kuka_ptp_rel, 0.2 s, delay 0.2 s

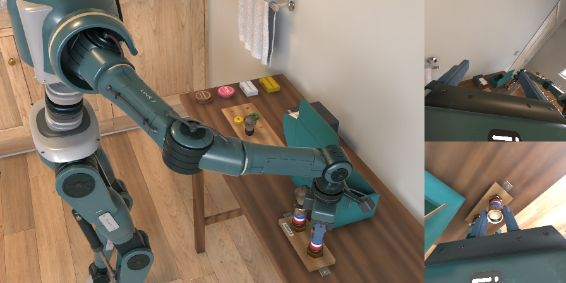R joints 54 70 -66 60 -94 76 26, 435 -587 88, 0 2 -100, -62 -79 -1, 33. L joints -1 75 33 136 -70 37 8, 388 209 520, 65 -76 -7, -73 -64 23, 110. Torso joints 481. Base. Camera -71 -1198 962, 29 72 -63, 93 -38 -1

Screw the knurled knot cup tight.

R: PTP_REL {A1 1.32, A2 0.65, A3 -2.51, A4 0.78, A5 0.90, A6 -0.97, A7 -22.82}
R: GRIP(46.0)
L: PTP_REL {A1 -0.03, A2 -0.08, A3 0.14, A4 0.11, A5 -0.09, A6 0.08, A7 0.13}
